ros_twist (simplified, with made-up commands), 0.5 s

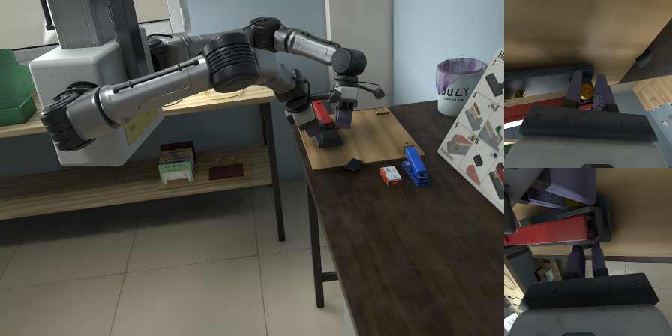R 514 181 62, 27 37 -89, 25 -92 -31, 14. L 594 204 64, -12 -36 -93, 23 -92 32, 22. Base. Camera 689 -1190 669, -23 86 -46, 97 20 -12

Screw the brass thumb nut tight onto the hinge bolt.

right_twist: {linear: {x: 0.000, y: 0.000, z: 0.000}, angular: {x: 0.00, y: 0.00, z: 0.00}}
right_gripper: {position: 0.000}
left_twist: {linear: {x: 0.000, y: -0.001, z: 0.000}, angular: {x: -0.52, y: -0.12, z: -0.01}}
left_gripper: {position: 0.000}
cmd_vel: {linear: {x: 0.000, y: 0.000}, angular: {z: 0.000}}
